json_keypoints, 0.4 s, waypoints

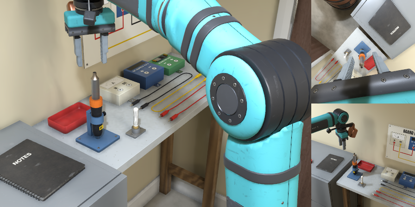R 599 -361 299, 0 1 -100, 70 71 0, 50. Camera 83 458 723, 33 -80 -50, -92 -40 3
{"arm": {"points": [599.1, -362.2, 419.0, 574.3, -386.4, 298.9, 623.4, -336.5, 299.1]}}

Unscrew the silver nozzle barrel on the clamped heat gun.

{"arm": {"points": [622.5, -402.9, 406.3, 587.8, -397.1, 286.4, 656.8, -409.2, 286.3]}}
